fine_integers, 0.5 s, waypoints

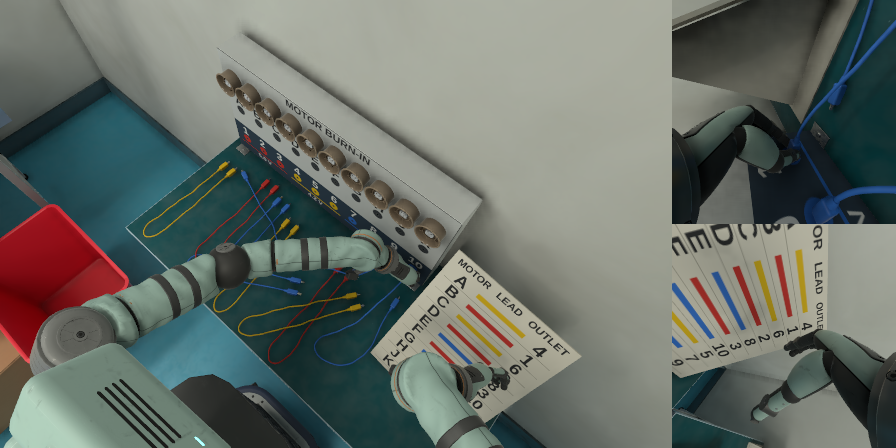R 459 -299 285, -10 -56 -82, 98 -18 0, 81, tips 13 -10 103, 18 89 104, 3 90 105. L 660 -47 68, 57 4 -82, -5 100 1, 1, tips 15 -29 103, 14 -48 105, 6 -38 52. Base. Camera 225 -132 1075, 36 27 -89, 66 -75 4
45861,-29864,28476,20601,17122,-6422,8060,1264,-1040,10328,1783,8901,10427,340,8963,10528,65977,-4656,6774,-628,25363,312,116,1496,-2930,10349,1373,-4837,10476,557,-3775,5229,0,0,0

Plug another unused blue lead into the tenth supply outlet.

45998,-29800,28430,20588,17113,-6444,8060,1258,-1031,10331,1785,8896,10429,337,8961,10529,65715,-4671,6764,-692,25341,333,0,1495,-4228,9899,1589,-3488,9923,554,-3777,5220,43,13,4
